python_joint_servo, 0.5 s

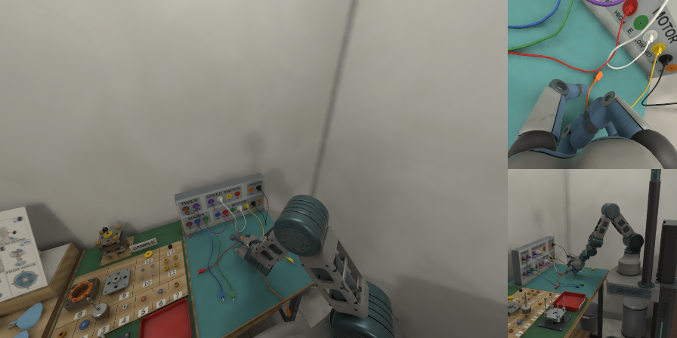R joints 87 -122 32 131 28 -19 130, 504 -51 37, 70 -6 -71, -8 -100 1, 21, tips 0 -22 158, -23 0 94, 0 18 158, 17 0 122. Torso joints 587. Base. Camera 22 126 762, 79 -35 -51, -41 -91 0
arm.servo_j([1.522, -2.126, 0.564, 2.294, 0.496, -0.326, 2.267])
arm.gripper.move(0.021)
arm.move_thumb(0.000, -0.022, 0.158)
arm.move_index(-0.023, 0.000, 0.094)
arm.move_middle(0.000, 0.018, 0.158)
arm.move_ring(0.017, 0.000, 0.122)
torso.move(0.587)
base.move(0.000, 0.000, 0.000)

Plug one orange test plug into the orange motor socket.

arm.servo_j([1.481, -2.055, 0.651, 2.203, 0.491, -0.328, 2.261])
arm.move_index(-0.024, 0.000, 0.099)
arm.move_ring(0.024, 0.000, 0.108)
